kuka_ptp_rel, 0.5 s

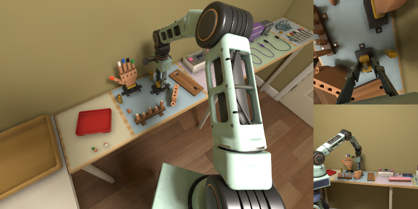R joints -15 59 22 73 -23 52 -94, 567 289 64, 0 1 -100, 69 72 0, 38. Torso joints 365. Base. Camera -12 154 728, 53 14 -84, 26 -96 0

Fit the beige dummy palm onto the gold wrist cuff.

PTP_REL {A1 0.24, A2 -1.24, A3 0.33, A4 0.23, A5 0.31, A6 1.01, A7 -0.18}
GRIP(43.1)
